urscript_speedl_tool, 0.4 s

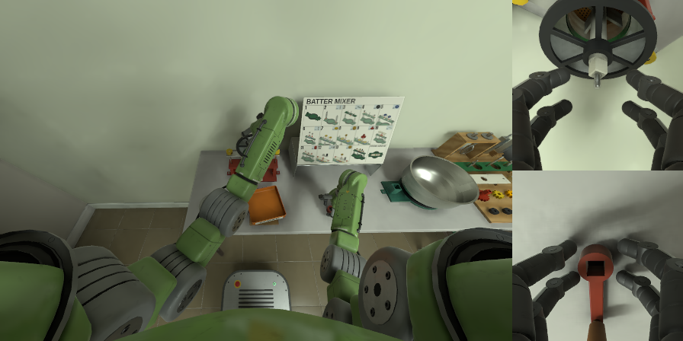R 363 787 326, 4 100 -1, 0 1 100, 39, tips 18 -27 146, 18 27 147, -18 27 147, -18 -27 147. L -5 500 528, -30 82 49, -86 0 -52, 54, tips 18 35 146, 18 -35 147, -18 -35 146, -18 35 146. Base. Head 0 55. Camera 804, 0 82 58, 100 0 0

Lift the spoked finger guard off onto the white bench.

speedl(in_tool([0.000, 0.000, 0.000, 0.00, 0.00, 0.00]), a=5) # right
rq_move(177) # right
set_thumb([0.000, 0.000, 0.000]) # right
set_index([0.000, 0.000, 0.000]) # right
set_middle([0.000, 0.000, 0.000]) # right
set_ring([0.000, 0.000, 0.000]) # right
speedl(in_tool([0.003, -0.002, 0.091, 0.00, 0.00, 0.00]), a=5) # left
rq_move(146) # left
set_thumb([0.000, 0.000, 0.000]) # left
set_index([0.000, 0.000, 0.000]) # left
set_middle([0.000, 0.000, 0.000]) # left
set_ring([0.000, 0.000, 0.000]) # left
set_base([0.000, 0.000, 0.000])
set_head([0.00, 0.00])
